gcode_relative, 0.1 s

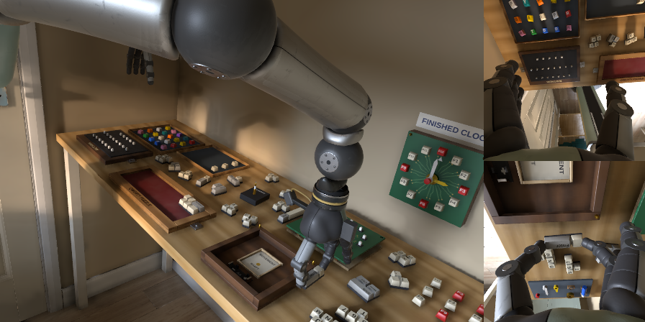R 555 -464 879, 2 0 -100, 97 22 2, 53, tips 0 -37 145, 23 85 142, 0 33 146, -23 85 142. L 476 320 1082, 0 0 -100, 0 -100 0, 126, tips 0 76 145, 23 -74 147, 0 -74 147, -23 -74 147. Base. Camera 108 -833 1317, 52 76 -39, 85 -52 12

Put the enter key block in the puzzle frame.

T1 G91 G1 X-4.0 Y13.2 Z3.7 A0.1 B-0.1 C3.3 S37.9
